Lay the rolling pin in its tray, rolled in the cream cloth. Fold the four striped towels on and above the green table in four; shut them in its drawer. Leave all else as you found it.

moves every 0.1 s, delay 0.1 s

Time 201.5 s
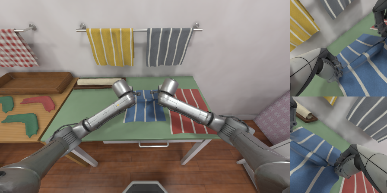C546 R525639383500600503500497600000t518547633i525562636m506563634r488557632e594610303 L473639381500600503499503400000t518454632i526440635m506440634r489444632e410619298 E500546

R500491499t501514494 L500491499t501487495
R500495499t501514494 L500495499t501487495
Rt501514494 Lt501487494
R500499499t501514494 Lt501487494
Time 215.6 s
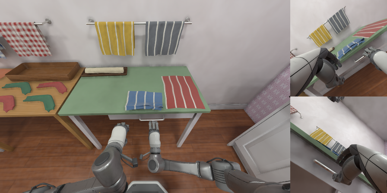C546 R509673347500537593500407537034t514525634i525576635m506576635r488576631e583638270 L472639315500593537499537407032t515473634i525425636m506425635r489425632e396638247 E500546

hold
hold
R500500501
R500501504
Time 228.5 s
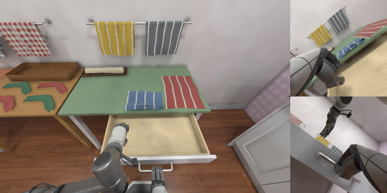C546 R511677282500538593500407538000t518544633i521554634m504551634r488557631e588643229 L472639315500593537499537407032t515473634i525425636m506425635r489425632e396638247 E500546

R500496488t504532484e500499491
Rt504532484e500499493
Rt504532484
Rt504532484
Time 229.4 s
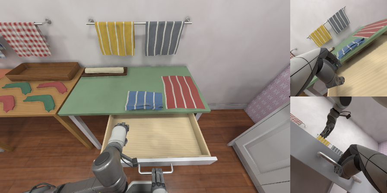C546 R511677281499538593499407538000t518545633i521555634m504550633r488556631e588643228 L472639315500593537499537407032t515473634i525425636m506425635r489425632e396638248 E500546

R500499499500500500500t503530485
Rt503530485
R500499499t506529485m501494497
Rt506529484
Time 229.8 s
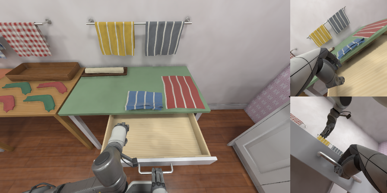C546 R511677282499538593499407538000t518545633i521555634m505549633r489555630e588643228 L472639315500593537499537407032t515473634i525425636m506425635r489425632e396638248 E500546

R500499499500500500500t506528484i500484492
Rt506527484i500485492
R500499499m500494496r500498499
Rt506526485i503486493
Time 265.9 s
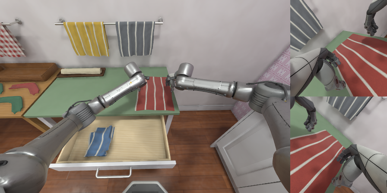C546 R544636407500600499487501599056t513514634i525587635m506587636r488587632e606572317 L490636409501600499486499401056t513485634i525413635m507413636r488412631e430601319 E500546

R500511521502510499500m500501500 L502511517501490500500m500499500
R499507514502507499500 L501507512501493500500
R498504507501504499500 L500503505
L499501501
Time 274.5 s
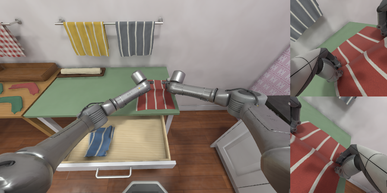C546 R545650415500600501500499600000t518547632i525562635m507563634r488560632e598581319 L492650415500600501500501400000t518452632i525438635m506438634r489441631e438603318 E500546

R499473499502500500500t501512495 L498473500501500500500t501488495
R500470500t501513495 L498470500501500500500t501488495
R499469501502500500500t501513495m499496499r500499500e503484504 L498469501502500500500t501488495
R498468502t501513495 L497470501502500500500t501488495
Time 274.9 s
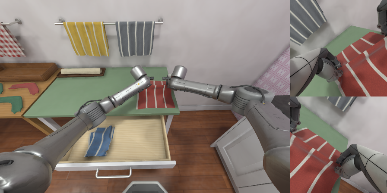C546 R545639416500600503500497600000t518547632i525562635m507563634r488559632e601576319 L492639416500600503499503400000t518452632i525438635m506438634r489442631e436601320 E500546

R497469502502500500500t501513495i499489497 L495470502502500500500t501488495
R494469502t501513494i498489496 L493469502t501488495
R492470503502500500500t501513494m500496498r500499500 L491469503502500500500t501488495e493485508
R489470504t501514494i498489496 L489470504502500500500t501488495
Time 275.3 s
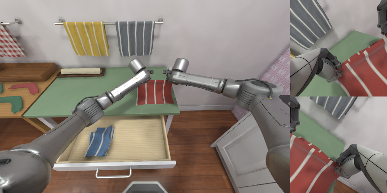C546 R543626417500600506500494600000t518547632i525562635m506562635r488559632e601570321 L490627417500600505499505400000t518452632i525438635m506438634r489442631e434596322 E500546

R487471504502500500500t501514495 L487471504502500500500t501488495
R486472504502500500500t501514495 L486472504502500500500t501488495
R486473503502500500500t501514495 L486473503502500500500t501488495
R485474503502500500500t501514494e488488508 L484475503502500500500t501488495
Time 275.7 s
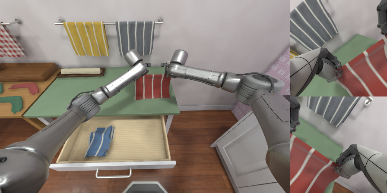C546 R538615419500600508500492600000t518548633i525562636m506562634r488558632e599565323 L486615419500600508499508400000t518452632i525438635m506438634r489442631e430592324 E500546

R483475503502500500500t501514494e486487509 L483476504502500500500t501488495
R481477503502500500500t501514494m500495498 L481477504502500500500t501488495
R479478504502500500500t501514494 L478478504502500500500t501488495
R478479504502500500500t501514494 L477479503502500500500t501488495
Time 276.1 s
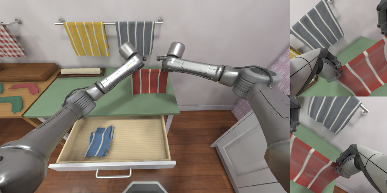C546 R531606421499599511500489599000t518548633i525563636m506562635r488558632e594560326 L479606422500599511499511401000t518452632i525438635m506438634r489442631e425588325 E500546

R477482503502500500500t501514494 L477482503t501488495
R480485502502500499500t501514494 L480485502501500500500t501488495
R485489501t501514494 L484488501t501488495
R490492500501500500500t501514494 L490492500501500500500t501488495
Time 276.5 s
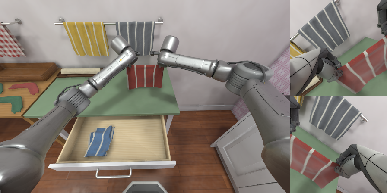C546 R523599423500599513500487599000t518548633i525563636m506562635r488558632e588558329 L470599423500599513499513401000t518452632i525438635m506438634r489442631e420586325 E500546

Rt501514494 L495496500t501488495
R499498499t501514494 Lt501488495
Rt501514494 Lt501488495
Rt501514494 Lt501488495
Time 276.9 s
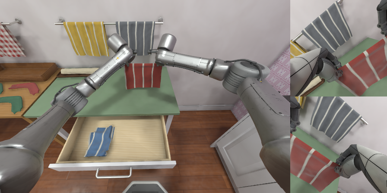C546 R521598424500599514500486599000t518548633i525563636m507562635r488558632e587558329 L468598424500599513499513401000t518452632i525438635m506438634r489442631e419586325 E500546

Rt501514494 Lt501488495
Rt501514494 Lt501488495
Rt501514494 Lt501488495
Rt501514494 Lt501488495
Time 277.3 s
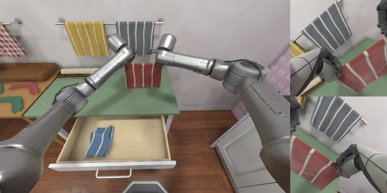C546 R521598424500599514500486599000t518548633i525563636m506562635r488558632e587558329 L468598424500599513499513401000t518452632i525438635m506438634r489442631e419586325 E500546

Rt501514494 Lt501488495
Rt501514494 Lt501488495
Rt501514494 Lt501488495
Rt501514494 Lt501488495
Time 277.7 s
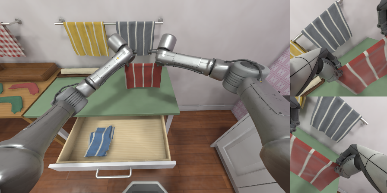C546 R521598424500599514500486599000t518548633i525563636m506562635r488558632e587558329 L468598424500599513499513401000t518452632i525438635m506438634r489442631e419586325 E500546

Rt501514494 Lt501488495
Rt501514494 Lt501488495
Rt501514494 Lt501488495
Rt501514494 Lt501488495
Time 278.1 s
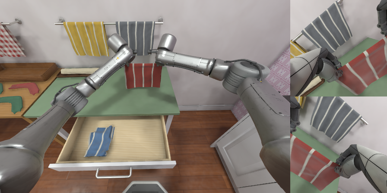C546 R521598424500599514500486599000t518548633i525563636m507562635r488558632e587558329 L468598424500599513499513401000t518452632i525438635m506438634r489442631e419586325 E500546

Rt501514494 Lt501488495
Rt501514494 Lt501488495
Rt501514494 Lt501488495
Rt501514494 Lt501488495
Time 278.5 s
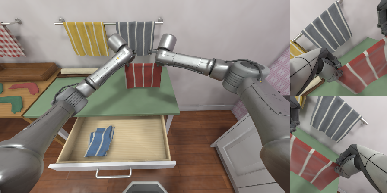C546 R521598424500599514500486599000t518548633i525563636m506562635r488558632e587558329 L468598424500599513499513401000t518452632i525438635m506438634r489442631e419586325 E500546

Rt501514494 Lt501488495
Rt501514494 Lt501488495
Rt501514494 Lt501488495
R501500497t501514494 L499500497501500500500t501488495
R501503494501500500500t501514494 L499503495t501488495
R500507491502500500500t501514494 L499507491502500500500t501488495
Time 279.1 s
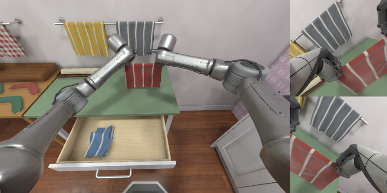C546 R521598423500599514500486599000t518548633i525563636m506562635r488558632e587558329 L468599423500599514499514401000t518452632i525438635m506438634r489442631e419587324 E500546

R500512487503500500500t501514494 L500512487503500500500t501488495
R500517483503500500500t501514494e509513495 L500517483504500500500t501488495
R500521480504500499500t501514494e510515494 L500520480504500500500t501488495e489522486
R501523478504500499500t501514494 L500522478504500500500t501488495e488523484
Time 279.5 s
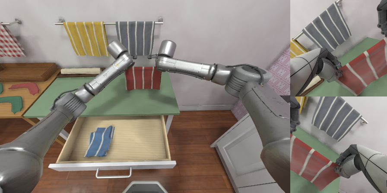C546 R521604418500598518500482598000t518548633i525563636m506562635r488558632e592563327 L468604418500598519499519402000t518452632i525438635m506438634r489442631e415595319 E500546

R500524477504500500500t501514494 L499523477504500500500t501488495e489523482
R500523476504500500500t501514494 L499523477504500500500t501488495
R500522477504500500500t501514494 L500523477504500500500t501488495
R500523477503500500500t501514494 L500523477503500500500t501488495
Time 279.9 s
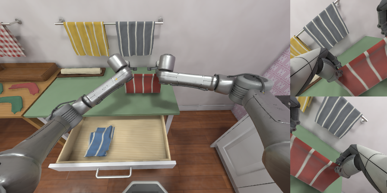C546 R521614409500597524500476597000t518548633i525563636m506562635r488558632e597572323 L468614410500597525499525403000t518452632i525438635m506438634r489442631e410605311 E500546

R500524477503500500500t501514494 L500523477503500500500t501488495
R500524477504500500500t501514494 L500523477504500500500t501488495
R500523477504500500500t501514494 L500524477504500500500t501488495
R500523477503500500500t501514494e506518490 L499523477503500500500t501488495
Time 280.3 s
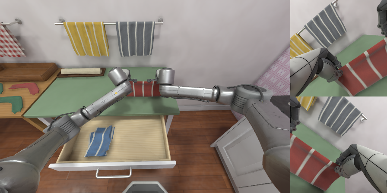C546 R521624401500596530500470596000t518548633i525563636m506562635r488558632e600581318 L468624401500595530500530405000t518452632i525438635m506438634r489442631e407614302 E500546

R500523477503500500500t501514494e505517490 L499523477503500500500t501488495
R500523477504500500500t501514494e504519489 L499523477504500500500t501488495
R500522476504500500500t501514494e504520488 L500523476504500500500t501488495
R500522475503500500500t501514494e504520488 L500522476503500500500t501488495
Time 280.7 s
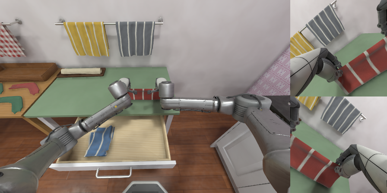C546 R521633392500594535500465594000t518548633i525563636m506562634r488558632e602588314 L468633392500594535500535406000t518452632i525438635m506438634r489442631e405622292 E500546

R500522475503500500500t501514494e503520488 L500522475503500500500t501488495e494514477
R500522475504500500500t501514494e503520487 L499521475504500500500t501488495
R500520475504500500500t501514494e502519487 L499520475504500500500t501488495
R500519475503500500500t501514494e502518487 L500519475504500500500t501488495
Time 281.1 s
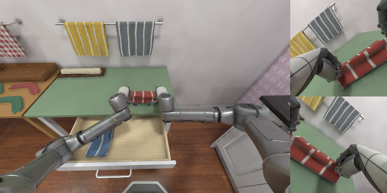C546 R521642382500592539501461592000t518548633i525563636m507562634r488558632e604596308 L468642383500592540500540408000t518452632i525438635m506438634r489442631e402628282 E500546

R500516477503500500500t501514494e502515488 L500516477t501488495
R501513480t501514494 L500513479502500500500t501488495
R501508484t501514494 L499508485t501488495
R500505489t501514494 L499505489500500500500t501488495
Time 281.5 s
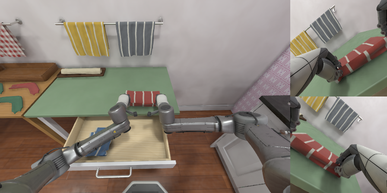C546 R521648374500590543501457590000t518548633i525563636m507562634r488558632e605601304 L468648374500590543500543410000t518452632i525438635m506438634r489442631e401632274 E500546

Rt501514494 Lt501488495
Rt501514494 Lt501488495
Rt501514494 Lt501488495
Rt501514494 Lt501488495
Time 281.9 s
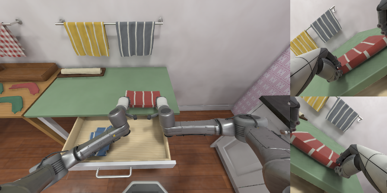C546 R521649372500591542500458591000t518548633i525563636m507562634r488558632e605602303 L468649372500590543500543410000t518452632i525438635m506438634r489442631e401632273 E500546

Rt501514494 L500499499t501488495
Rt500508496i499492497m500498499r500502500 Lt500493497i499507497m500501499r500498500
Rt498494500i499501499m500505500r500509500 Lt498506500i500498499m500495500r500491500
Rt497483502i500509500m500510501r500514500 Lt497518502i500491500m500490501r500492499
Rt497481502i500512500m500510501 Lt496520503i500489501m500489502r500488500
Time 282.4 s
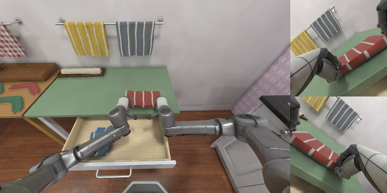C546 R521649372500591542500458591007t517542633i524564635m507567635r488566632e605602303 L468649373500590543500543410007t517458632i525435634m506434634r489435631e401632273 E500546

Rr500508500 Lm500493501r500491500
Ri500504500 Li500497500
Lr500498500
hold
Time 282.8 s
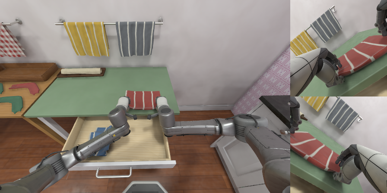C546 R521649372500591542500458591030t515528634i525574635m507573636r488574632e605602303 L468649372500590543500543410029t515472635i525427635m506427635r489426631e401632273 E500546

hold
Lt500499500
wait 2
R500499496m500501500r500501500 L500499496t500501499i500499500r500499500
R500499492t500499500i500501500m500502500r500502500 L500499493m500499500
R500499488 L500499488t500502500i500498500m500498500r500498500
R500498485t500498500 L501498485t500502500
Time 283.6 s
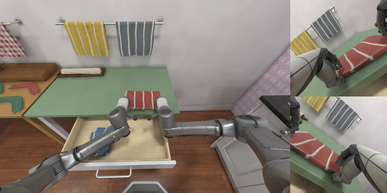C546 R521649370500591542501458591031t515527634i525574635m507575636r488575632e606603302 L468649370500590543500543410031t515473634i525426635m506426635r489425631e400633271 E500546

R500497481i500502500m500501500r500501500e503501497 L501496481499500500500i500498500m500498500r500498500
R500496479499500500500i500501500 L500495479r500499500
R499493480i500501500 L500493479499500500500e495500494
R499491483498500500500 L500491482498500500500e496499497
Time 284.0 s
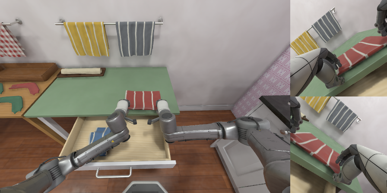C546 R521647362500591542501458591034t514526634i525576635m507576636r488576632e607603301 L468647362500591542500542409034t515474634i525424635m506424635r489423631e399634267 E500546

R500487489496500500500 L500486489496500500500e499497506
R500484494494500500500 L500484495494500500500
R500481498494500499500 L500482499494500500500
R500481499494500499500 L500481499494500500500
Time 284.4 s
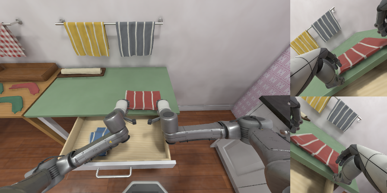C546 R521642359500593536500464593034t514526634i525576635m507576636r488576632e608601302 L468642359500593536500536407034t515474634i525424635m506424635r489423631e399633270 E500546

R500484499496500500500 L500483499496500500500
R500488499497500500500 L500488499497500500500
R499493499e500493505 L500493500
hold
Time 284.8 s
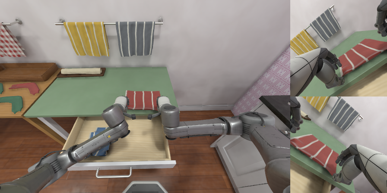C546 R521637359500595531500469595034t514526634i525576635m507576636r488576632e608598304 L468637359500595531500531405034t515474634i525424635m506424635r489423631e400631274 E500546

L500499499
hold
R500499499
hold
R500499500
hold
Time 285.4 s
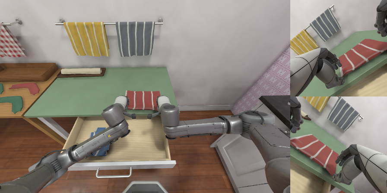C546 R521637359500595531500469595034t514526634i525576635m507576636r488576632e608597305 L468637359500595531500531405034t515474634i525424635m506424635r489423631e400631274 E500546

hold
hold
R501497499499498500500t500499500i500501500m500501500r500501500 L500497503499502500500t500501500r500499500
R501495500499495500500t500498500m500502500r500502500 L500495507498505501500t500502500i500498500m500498500r500498500
R502493500498492500500i500502500 L501493512497508501500
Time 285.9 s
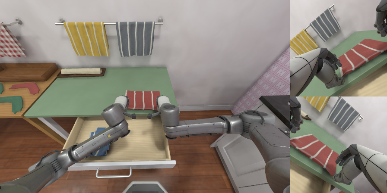C546 R521637359500595530498470595035t514525634i525576635m507576636r488577632e609596305 L468637360501595530498530405034t514475634i525424635m506424635r489423631e399630276 E500546

R502491500497489500500 L501491516496511501500t500502500
R502490501495486499500t500497500i500503500m500503500r500503500 L501490521495513501500t500503500i500498500m500498500r500498500e485477525
R502489502495485499500t500498500i500501500m500501500r500501500 L502489523495515501500
R502490502495484499500t499496500i500503500m500504500r500504500 L503489523495516501500t499503500i500497500m500497500r500497500
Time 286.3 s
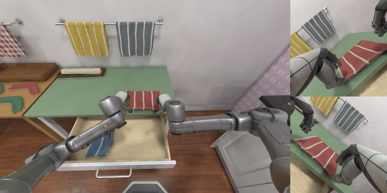C546 R521634360497597525482475595040t514523634i525579635m507579636r488580632e616588305 L469634367503597524482524405040t514477634i525421635m506421635r488421631e394622285 E500546

R502491502495484499500t500499500i500501500m500501500r500501500 L503490522495516501500i500498500m500498500
R501493502495484499500t499496500i500504500m500504500r500504500e513471502 L504493520495516501500t499503500i500496500m500496500r500496500
R500496502496484499500t500499500i500501500m500501500r500501500 L504496519495517501500t500501500i500498500m500499500r500499500
R499497503497483499500t499497500i500503500m500503500r500503500 L505497518496517501500t499503500i500497500m500497500r500497500
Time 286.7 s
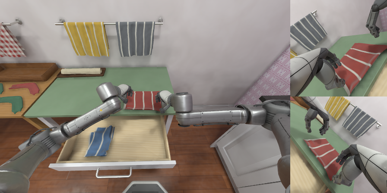C546 R522631360494598517461482590046t514520634i525582635m507582636r488583632e621577305 L470631376505599515460516410046t514480634i525418635m506418636r488417631e390611295 E500546

R497498503497483499500t500499500i500501500m500501500r500501500 L505498517498517501500t500502500i500499500m500499500r500499500
R495499503497483498500t499497500i500503500m500503500r500503500 L506499515498517501500t499503500i500497500m500497500r500497500
R493499504498483498500t500499500i500501500m500501500r500501500 L506499515498517502500t500501500i500499500m500499500r500499500
R491499505498483498500t499497500i500503500m500503500r500503500 L507499515498516502500t500503500i500497500m500497500r500497500
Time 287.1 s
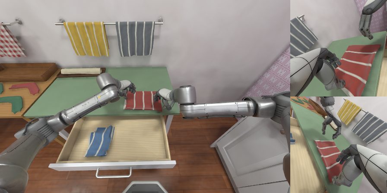C546 R520631362493599511440487579051t513518634i525584635m507584636r488585632e622569307 L473631383506599510439511422051t513483634i525415635m506415636r488415631e390602302 E500546

R491499506498484498500t500499500i500501500m500501500r500501500 L508499514498516501500t500501500i500499500m500499500r500499500
R489498506498484498500t499497500i500503500m500503500r500503500 L509498513498517501500t500503500i500497500m500497500r500497500
R487498506497483498500t500499500i500501500m500501500r500501500 L509498513499517501500t500501500i500499500m500499500r500499500
R486499506497483498500t500497500i500503500m500503500r500503500e479466521 L510498513499516502500t500503500i500498500m500498500r500497500
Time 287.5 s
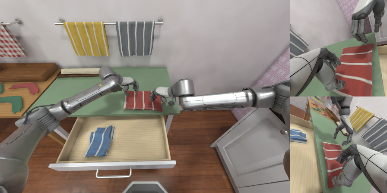C546 R516631364494600507422491562055t513515634i525586635m507587636r488587632e617559312 L476631389505600505422507438056t513485634i525413635m506413636r488413631e393594310 E500546

R486499507498484498500t500499500i500501500m500501500r500501500 L511499513498516502500t500501500r500499500
R486498507498484498500t500497500i500503500m500503500r500503500 L511498513498517502500t500503500i500497500m500497500r500497500
R486498507498483498500t500499500i500501500m500501500r500501500 L512499512499517502500t500501500i500499500m500499500r500499500
R484501508499483498500t500497500i500502500m500502500r500502500 L513501511499517502500t500502500i500498500m500498500r500498500
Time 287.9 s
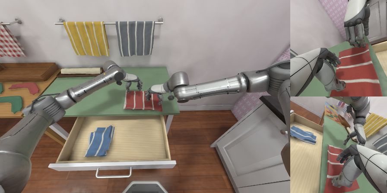C546 R511630367496600502410495542060t512513634i525589635m507589636r488590632e606544321 L481630394503600502409504458060t512487634i525411635m506411636r488410631e401587318 E500546

R482505509500483498500t500499500 L514505511499516501500
R479510511500484497500t500498500i500502500m500502500r501502500 L516510511500516501500t500502500i500498500m500498500r500498500
R476513512500484498500 L518514511500517501500m500499500r500499500
R476516509500484498500t500498500i500502500r500502500 L518515509500516502500t500502500m500499500r500499500
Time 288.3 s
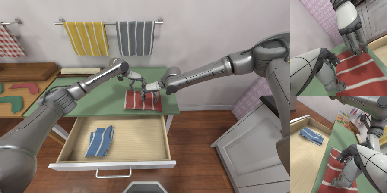C546 R503634372498600501402498520063t512511634i525590635m507591636r489591632e590538328 L487634399502600500402502481063t512489634i525409635m506409636r488409631e415584325 E500546

R480515508500486499500 L517515507500513502500m500499500
R484512506500490499500 L513511505501510501500
R488508504500493499500 L508507503501507501500
R493503501 L504503500
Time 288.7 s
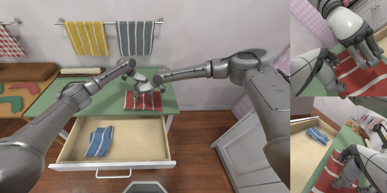C546 R495639375499600500400500503065t512510634i525592635m507591636r488593632e583551331 L493640402500600500400500498065t512490634i525409635m506408635r488408631e428581328 E500546

hold
hold
hold
hold
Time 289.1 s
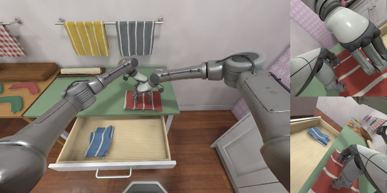C546 R494640376500600500400500501065t512510634i525592635m507591636r488593632e582551331 L494640403499600500400499500065t512490634i525409635m506408635r488408631e429581328 E500546

R500505499 L499504499
R500510499 L499509499500501500500
R500513499 L500512499
R501512499 L501511499500501499500
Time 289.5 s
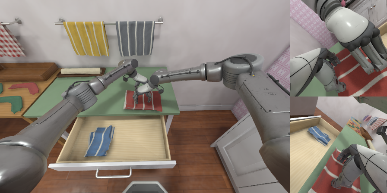C546 R494644376500600500400500501065t512510634i525592635m507591636r488593632e582554331 L494644403500600500400500501065t512490634i525409635m506408635r488408631e431582328 E500546

R501512498e494510501 L500511498
R500512498500501500500 L499511498
R500512499 L500511499501501500500
R500512499 L500511499
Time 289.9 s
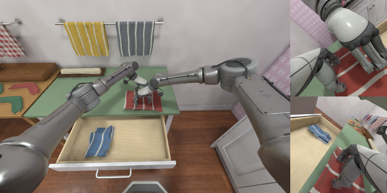C546 R494649376500600500400500501065t512510634i525592635m507591636r488593632e581557331 L494649403500600500400500502065t512490634i525409635m506408635r488408631e435584328 E500546

R500507499 L500506499
hold
L500498497
R500499498
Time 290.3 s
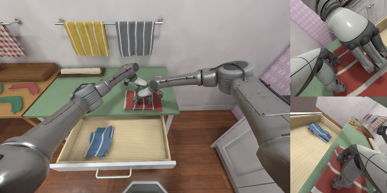C546 R494651376500600500400500501065t512510634i525592635m507591636r488593632e580559331 L494651403500600500400500502065t512490634i525409635m506408635r488408631e436584328 E500546

hold
hold
hold
hold
L500498497
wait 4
R500501498 L500501498
